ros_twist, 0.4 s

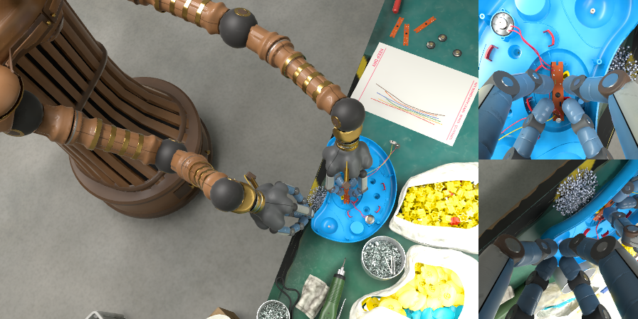R 866 -177 831, 56 24 -79, 79 13 60, 10, tips 0 -15 179, 15 0 179, 0 15 179, -15 0 179. L 946 -50 791, 15 -33 -93, -49 -85 22, 23, tips 0 21 179, 21 0 179, 0 -21 179, -21 0 179. Camera 1021 -472 2180, -26 26 -93, 91 39 -15

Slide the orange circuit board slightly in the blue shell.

right_twist: {linear: {x: 0.000, y: 0.000, z: 0.000}, angular: {x: 0.00, y: 0.00, z: 0.00}}
right_gripper: {position: 0.010}
right_thumb: {thumb_x: 0.000, thumb_y: 0.000, thumb_z: 0.000}
right_index: {index_x: 0.000, index_y: 0.000, index_z: 0.000}
right_middle: {middle_x: 0.000, middle_y: 0.000, middle_z: 0.000}
right_ring: {ring_x: 0.000, ring_y: 0.000, ring_z: 0.000}
left_twist: {linear: {x: 0.000, y: 0.000, z: 0.006}, angular: {x: 0.00, y: 0.00, z: 0.00}}
left_gripper: {position: 0.028}
left_thumb: {thumb_x: 0.000, thumb_y: 0.006, thumb_z: 0.000}
left_index: {index_x: 0.006, index_y: 0.000, index_z: -0.002}
left_middle: {middle_x: 0.001, middle_y: -0.008, middle_z: -0.001}
left_ring: {ring_x: -0.008, ring_y: 0.001, ring_z: -0.001}
